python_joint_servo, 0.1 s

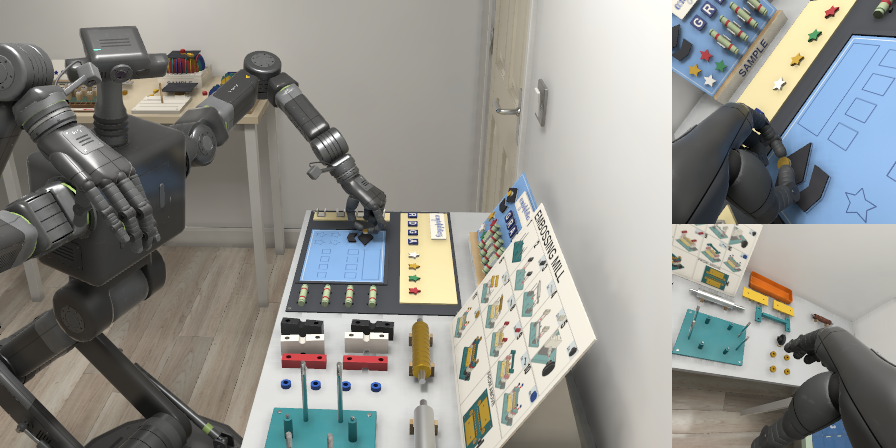R joints 128 63 -59 87 -95 115 -158, 426 -408 398, 0 0 -100, 100 0 0, 96, tips 15 -12 123, 21 106 124, 4 106 125, -13 107 122, -28 104 102. L joints 21 106 -30 126 66 -37 44, 407 397 16, 0 -1 -100, -100 5 0, 4, tips 18 -33 107, 18 -58 108, 6 -45 63, -10 -43 56, -22 -42 51. Torso joints 199. Base. Camera 1080 -1047 818, -42 80 -44, 89 45 -2
right.servo_j([2.236, 1.096, -1.024, 1.514, -1.656, 2.009, -2.757])
right.gripper.move(0.096)
right.move_thumb(0.015, -0.012, 0.123)
right.move_index(0.021, 0.106, 0.124)
right.move_middle(0.004, 0.106, 0.125)
right.move_ring(-0.013, 0.107, 0.122)
right.move_little(-0.028, 0.104, 0.102)
left.servo_j([0.363, 1.845, -0.521, 2.203, 1.159, -0.637, 0.768])
left.gripper.move(0.004)
left.move_thumb(0.018, -0.033, 0.107)
left.move_index(0.018, -0.058, 0.108)
left.move_middle(0.006, -0.045, 0.063)
left.move_ring(-0.010, -0.043, 0.056)
left.move_little(-0.022, -0.042, 0.051)
torso.move(0.199)
base.move(0.000, 0.000, 0.000)

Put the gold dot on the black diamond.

left.servo_j([0.371, 1.866, -0.544, 2.207, 1.167, -0.618, 0.769])
left.gripper.move(0.000)
left.move_thumb(0.018, -0.037, 0.105)
left.move_index(0.019, -0.053, 0.106)
left.move_middle(0.007, -0.045, 0.064)
left.move_little(-0.021, -0.042, 0.052)
